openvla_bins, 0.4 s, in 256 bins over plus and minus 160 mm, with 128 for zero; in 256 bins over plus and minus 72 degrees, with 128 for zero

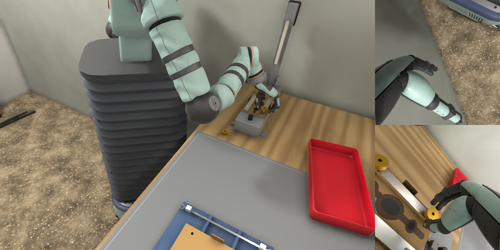R 285 -63 911, -3 75 66, 90 31 -31, 28, tips 12 19 105, 20 60 106, 5 60 106. L -349 -144 1509, -75 38 55, -66 -49 -57, 81, tips 13 10 103, 18 -89 104, 3 -89 105. Base. Camera 1366, 3 -77 -64

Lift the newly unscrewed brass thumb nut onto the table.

127 127 129 127 148 145 89 128 128 128 128 128 128 128 128 128 128 128 128 128 128 128 255 128 128 128 128 128 128 128 128 128 128 128 128
